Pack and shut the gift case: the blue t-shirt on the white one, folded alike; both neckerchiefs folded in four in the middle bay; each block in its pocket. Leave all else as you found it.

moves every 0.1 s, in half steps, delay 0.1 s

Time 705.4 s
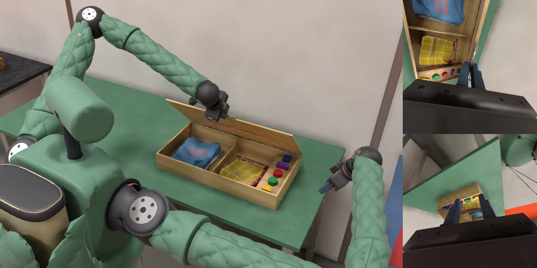C535 R611745525462585537430500428040e586708387 L526717601532576557537435566008e400627618

hold
L495494497
L491500492
L487508484501500498500
L482518476505500496500
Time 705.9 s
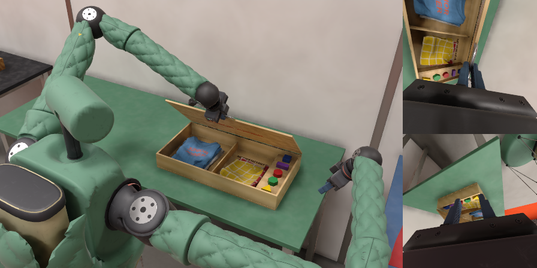C535 R611745525462585537430500428040e586708387 L525719599532575557536434566008e401628618

L479526470507500497500
L477532466507500497500
L477538463508500496500e540508490
L475540465508500496500e542508487
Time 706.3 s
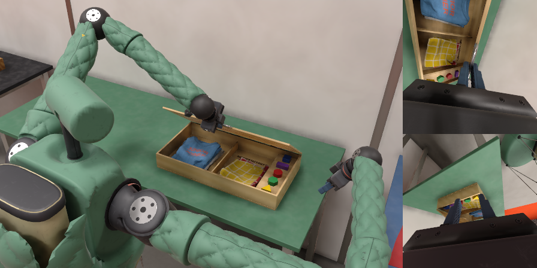C535 R611745525462585537430500428040e586708387 L522726594534572561534430563008e405628617

L477542466507500497500
L476542467507500497500
L478542468509500497500
L479546470509500497500
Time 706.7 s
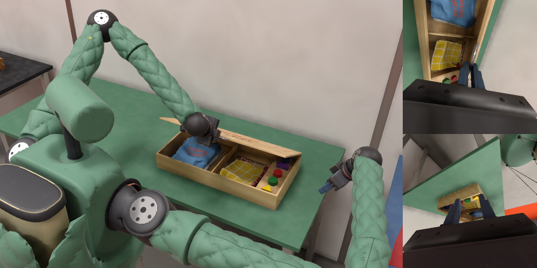C535 R611745525462585537430500428040e586708387 L518738587537566565532425558008e413631615

L480546472507500497500e553524489
L480548472507500497500
L480548475508500496500
L482550476507500497500
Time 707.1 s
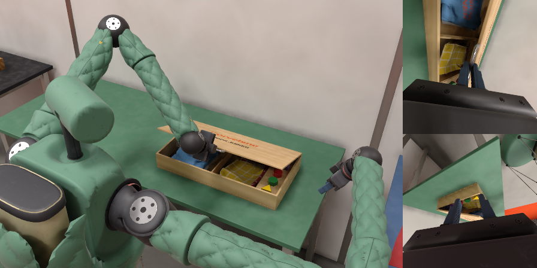C535 R611745525462585537430500428040e586708387 L516748583539562568529421554008e422636614

L483550479508500498500
L484552480508500498500e561540488
L484552480508500496500e559540486
L487548484507500497500e551538488
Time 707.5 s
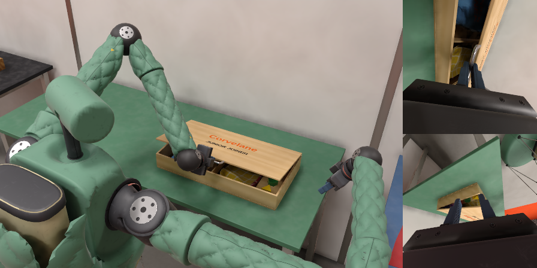C535 R611745525462585537430500428040e586707387 L514760580540557572527418550008e433643612

L488542485506500499500
L489530488506500499500
L489522491
L491512492502500501500
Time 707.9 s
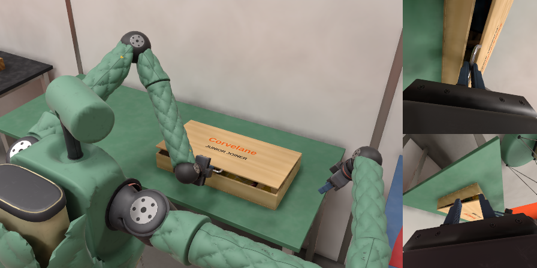C535 R611745525462585537430500428040e586708387 L513768579541553574525415547008e439649611

L491506492502500501500
L491508492
L491512492502500501500
L491514492503500499500
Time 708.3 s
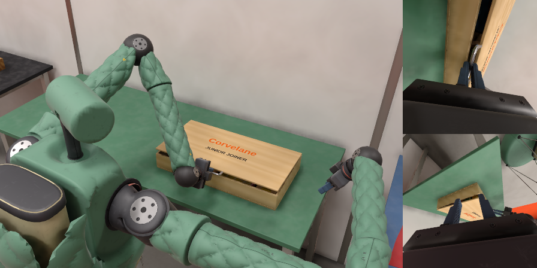C535 R611745525462585537430500428040e586708387 L513771578542552575525415546008e441652611

L491514492
L491514492503500499500
L491512492
L491508492502500501500e517512492
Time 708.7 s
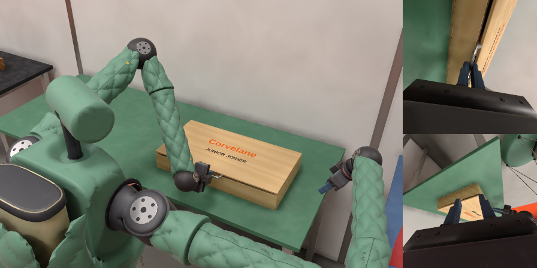C535 R611745525462585537430500428040e586708387 L513775578542550575524414544008e444655611

L491504492e516508491
hold
L491498492
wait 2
L491500492
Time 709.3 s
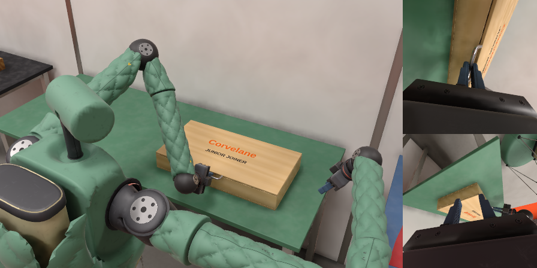C535 R611745525462585537430500428040e586707387 L513775578542550576524413544008e445655610

hold
L491504492
L491506492
hold
L491508492
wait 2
L491504492498500503522
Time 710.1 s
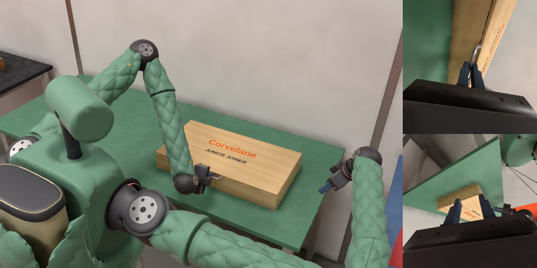C535 R611745525462585537430500428040e586707387 L513775578543549576523413543008e446655610

L491500492
L493498493
L497494501
hold
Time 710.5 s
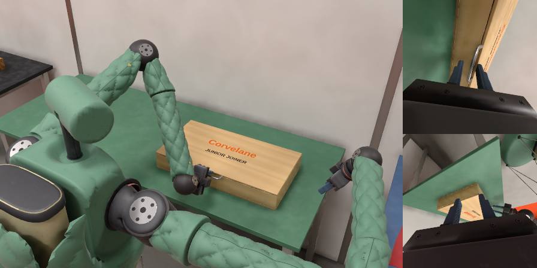C535 R611745525462585537430500428040e586707387 L512776577542550576524413544030e446655610

hold
L498498499
hold
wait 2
L492494487
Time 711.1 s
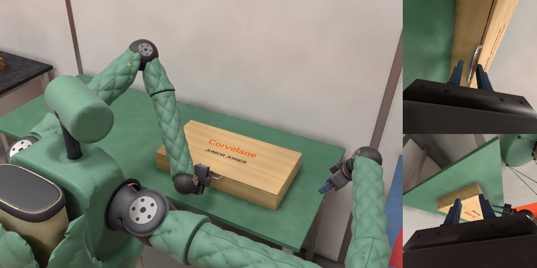C535 R611745525462585537430500428040e586707387 L512776577542550576525414544030e446655610

L485490476
L479480467
L475468465e503484488
L477454470489500505500e476468501
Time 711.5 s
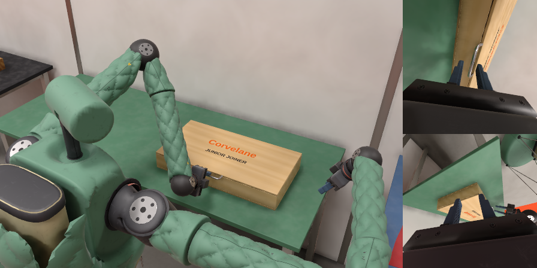C535 R611745525462585537430500428040e586708387 L509772571542550575525414544030e446653608

L477446480481500511500
L479438491478500512500
L479440498478500512500
L479436503477500513500
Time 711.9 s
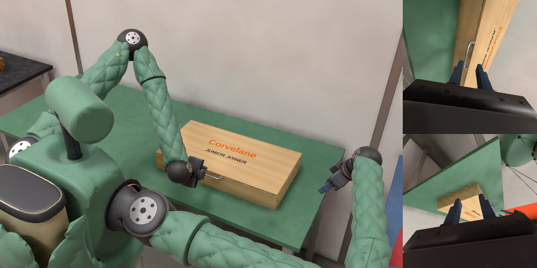C535 R611745525462585537430500428040e586708387 L505760568537565567531424556030e431644614

L478438505477500513500e419468532
L477438509477500513500e415472530
L475440512478500512500e417480531
L477446513482500509500e427488526
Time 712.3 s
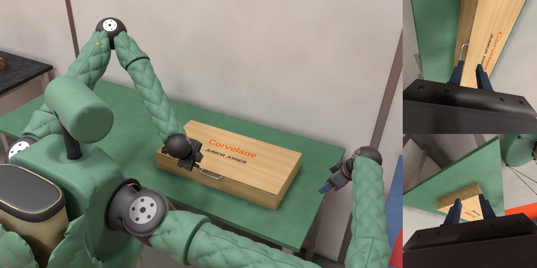C535 R611745525462585537430500428040e586707387 L499745570530580553539439569030e412637620

L480452513484500509500e441492521
L483464511488500507500e457498515
L488474507492500504500e475500510
L493486503
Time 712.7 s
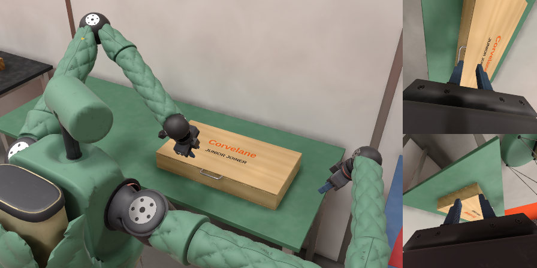C535 R611745525462585537430500428040e586708387 L497739573526585546542447574030e400635623

hold
hold
hold
L496498499
hold
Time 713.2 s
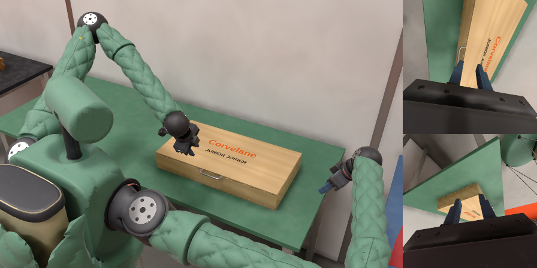C535 R611745525462585537430500428040e586708387 L496739573526585546542447574030e399635623

L496498499
L497498501
hold
hold
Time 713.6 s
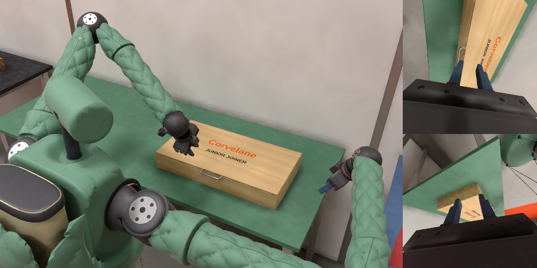C535 R611745525462585537430500428040e586708387 L496739573526585546542447574030e399635624

hold
hold
hold
hold
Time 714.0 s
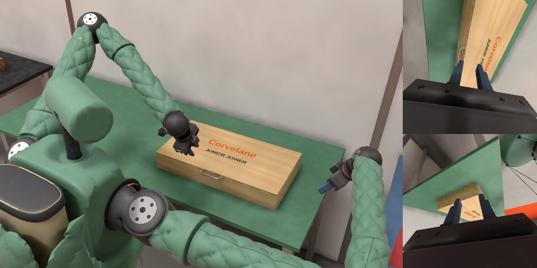C535 R611745525462585537430500428040e586708387 L496739573526585546542447574030e399635624

done
